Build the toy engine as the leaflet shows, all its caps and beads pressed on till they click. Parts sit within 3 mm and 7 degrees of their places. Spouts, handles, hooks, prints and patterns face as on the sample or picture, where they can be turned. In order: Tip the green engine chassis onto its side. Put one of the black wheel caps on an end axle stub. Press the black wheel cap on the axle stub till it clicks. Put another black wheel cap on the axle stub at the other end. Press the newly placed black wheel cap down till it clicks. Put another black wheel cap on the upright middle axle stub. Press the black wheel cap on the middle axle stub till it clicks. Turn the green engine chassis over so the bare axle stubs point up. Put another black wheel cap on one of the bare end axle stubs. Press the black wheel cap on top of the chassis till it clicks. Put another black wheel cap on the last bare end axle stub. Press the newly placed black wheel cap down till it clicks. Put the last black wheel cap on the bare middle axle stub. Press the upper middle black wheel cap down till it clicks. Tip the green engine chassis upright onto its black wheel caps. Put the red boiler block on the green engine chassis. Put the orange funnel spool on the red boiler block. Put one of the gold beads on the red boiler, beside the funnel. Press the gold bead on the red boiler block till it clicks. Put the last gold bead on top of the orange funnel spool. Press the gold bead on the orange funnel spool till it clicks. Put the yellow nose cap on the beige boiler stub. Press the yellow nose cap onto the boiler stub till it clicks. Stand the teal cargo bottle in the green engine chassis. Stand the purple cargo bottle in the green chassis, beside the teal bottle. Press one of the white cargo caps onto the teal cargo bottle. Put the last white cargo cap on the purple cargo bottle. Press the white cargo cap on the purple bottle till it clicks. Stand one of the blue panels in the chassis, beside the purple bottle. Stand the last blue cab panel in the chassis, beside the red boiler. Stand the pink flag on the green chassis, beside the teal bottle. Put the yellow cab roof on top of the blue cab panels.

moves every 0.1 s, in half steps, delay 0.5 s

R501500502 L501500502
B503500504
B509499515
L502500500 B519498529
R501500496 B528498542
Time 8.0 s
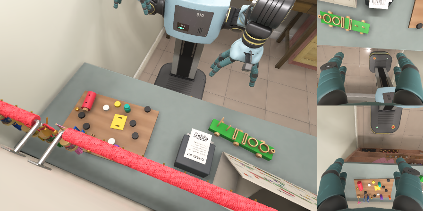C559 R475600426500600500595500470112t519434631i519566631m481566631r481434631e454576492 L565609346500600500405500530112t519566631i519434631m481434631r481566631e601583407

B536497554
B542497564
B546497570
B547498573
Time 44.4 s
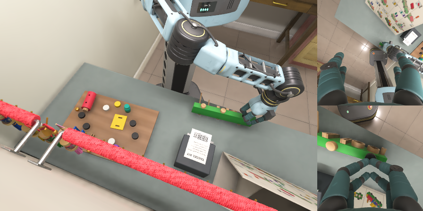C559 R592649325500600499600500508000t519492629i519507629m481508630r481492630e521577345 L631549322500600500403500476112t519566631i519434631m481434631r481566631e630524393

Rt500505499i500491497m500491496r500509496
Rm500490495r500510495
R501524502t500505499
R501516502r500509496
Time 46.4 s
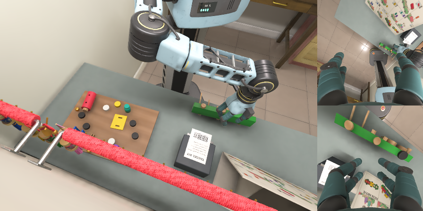C559 R562638320501600498597499526035t518474631i519526631m481525631r481474631e486568341 L631550321500600500403500476112t519566631i519434631m481434631r481566631e630524393

R337538479501472502500
R339546478501472502500
R339552480501472502500
R343552478499472503500
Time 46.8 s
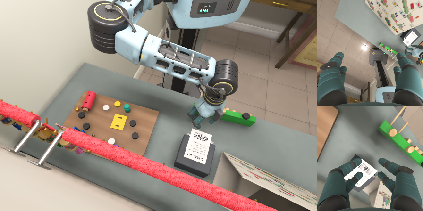C559 R536637316502600498591499541035t518474631i519526631m481526631r481474631e464568348 L631550322500600500403500476112t519566631i519434631m481434631r481566631e630524393

R353552481499472503500
R378546486499478503500
R408540491499484503500
R444526494
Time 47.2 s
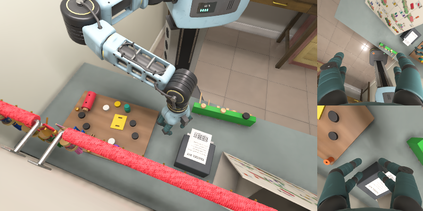C559 R511643312502600499584499554035t518474631i519526631m481526631r481474631e448571359 L631550322500600500403500476112t519566631i519434631m481434631r481566631e630524393

R473514498
hold
hold
hold
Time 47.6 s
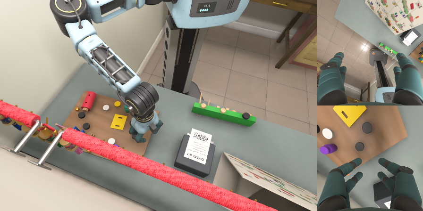C559 R489651309502600499575499566035t518474631i519526631m481526631r481474631e441574367 L630550322500600500403500476112t519566631i519434631m481434631r481566631e630524393

hold
hold
R503498503
R505498502
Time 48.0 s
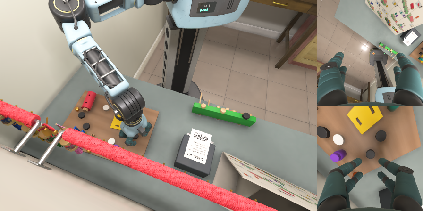C559 R483653308501600499574500568035t518474631i519526631m481526631r481474631e440574368 L631550321500600500403500476112t519566631i519434631m481434631r481566631e630524393

hold
hold
hold
hold
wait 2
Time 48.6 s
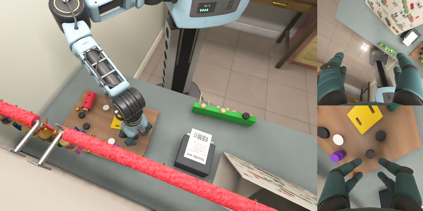C559 R484653308501600499574500568035t518474631i519526631m481526631r481474631e440574368 L630550321500600500403500476112t519566631i519434631m481434631r481566631e630524393

hold
R501516504
R500532504e507504491
R500546504e510506487
R501550502e513508484
R501546502e513508484
R501536502t500506500i500494500m500494500r500506500
R501524504t500502500i500498500m500498500r500502500
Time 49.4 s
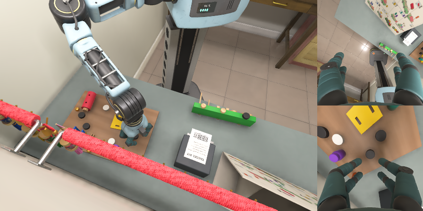C559 R484655308501600499574500568035t518474631i519526631m481526631r481474631e440575367 L630550322500600500403500476112t519566631i519434631m481434631r481566631e630524393

Rt500505498i500493498m500493498r500508498
R501506504t500505500i500495500m500495500r500505500
R501502502t500504500
Rt500501501i500500501m500497501r500503501
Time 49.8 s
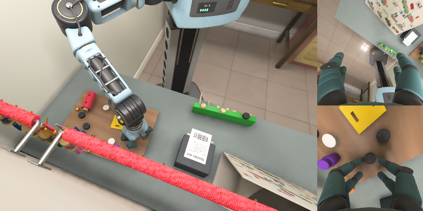C559 R484663308501600499574500567034t518475631i519525631m481525631r481475631e442576365 L631550321500600500403500476112t519566631i519434631m481434631r481566631e630524393

Rt500498500i500502500m500496500r500504500
Rt500503499i500496499m500497499r500503499
Rt500507498i500491497m500492497r500508497
Rt500510497i500485495m500488495r500512495
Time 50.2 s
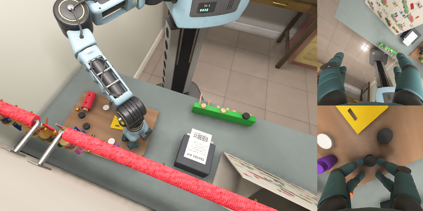C559 R484664308501600499574500568025t519479631i519520631m481519631r481481631e442576365 L631550322500600500403500476112t519566631i519434631m481434631r481566631e630523393

Rt500510497
Rt500510497i500486495r500508497
hold
R500498504i500487496m500498499r500502499
R501484513t500508498i500488497m500499500r500501500
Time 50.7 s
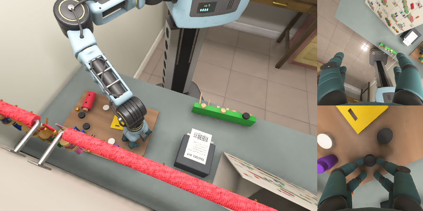C559 R484664308501600499574500568023t519480631i519520630m481513629r481487630e443576365 L631550322500600500403500476112t519566631i519434631m481434631r481566631e630524393

R505466524499502498500i500489497m500500501r500499500
R530454544499510498500t500505499i500492498m500503501r500497501
R558452565500520500500m500503501r500497501
R583454579500528500500
R593458584500532500500
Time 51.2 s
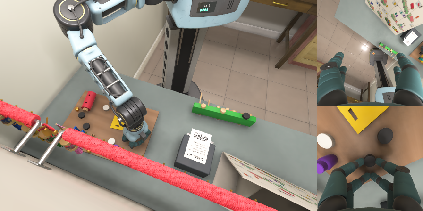C559 R484664308501600499574500568022t519481630i519519630m481507627r481494627e442576365 L631550321500600500403500476112t519566631i519434631m481434631r481566631e630524393

R601462582502534499500
R608462578502534499500
R613462569502534499500e540488450
R619462561502534499500
